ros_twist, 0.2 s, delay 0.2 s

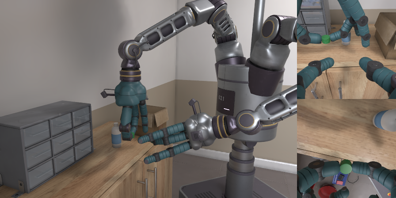R 783 195 91, 1 1 -100, -51 -86 -2, 22, tips 0 -28 207, 37 132 229, 0 23 210, -37 125 232. L 666 228 91, 63 -71 -31, -75 -67 0, 60, tips 0 45 232, 37 -161 210, 0 -43 234, -37 -165 206. Camera 1030 1057 442, -35 -91 -21, -94 35 0

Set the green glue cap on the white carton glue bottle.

right_twist: {linear: {x: -0.040, y: -0.065, z: 0.123}, angular: {x: 0.01, y: 0.00, z: 0.69}}
right_gripper: {position: 0.007}
right_thumb: {thumb_x: 0.000, thumb_y: 0.000, thumb_z: 0.000}
right_index: {index_x: 0.000, index_y: -0.017, index_z: 0.007}
right_middle: {middle_x: 0.000, middle_y: 0.000, middle_z: 0.000}
right_ring: {ring_x: 0.000, ring_y: 0.000, ring_z: 0.000}
left_twist: {linear: {x: 0.000, y: 0.000, z: 0.000}, angular: {x: 0.00, y: 0.00, z: 0.00}}
left_gripper: {position: 0.061}
left_thumb: {thumb_x: 0.000, thumb_y: 0.000, thumb_z: 0.000}
left_index: {index_x: 0.000, index_y: 0.000, index_z: 0.000}
left_middle: {middle_x: 0.000, middle_y: 0.000, middle_z: 0.000}
left_ring: {ring_x: 0.000, ring_y: 0.000, ring_z: 0.000}
